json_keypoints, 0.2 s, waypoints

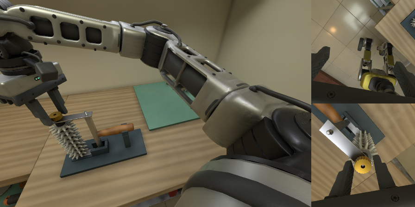R 452 -52 1056, 0 0 -100, -51 86 0, 35. L 366 233 1301, 0 0 -100, 0 -100 0, 110. Base. Head -46 37. Camera 101 -62 1270, 56 -57 -60, -72 -70 0
{"right": {"points": [452.1, -52.0, 1176.3, 466.6, -75.0, 1056.3, 438.4, -28.1, 1056.4]}, "left": {"points": [365.5, 233.2, 1420.7, 365.6, 168.1, 1300.7, 365.4, 298.1, 1300.6]}, "base": [0.0, 0.0, 0.000], "head": [-0.798, 0.640]}

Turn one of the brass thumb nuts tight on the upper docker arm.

{"right": {"points": [452.0, -51.8, 1176.2, 466.6, -74.8, 1056.2, 438.2, -28.0, 1056.2]}, "left": {"points": [365.3, 233.4, 1420.6, 365.4, 168.3, 1300.6, 365.2, 298.3, 1300.6]}, "base": [-0.1, 0.0, 0.000]}
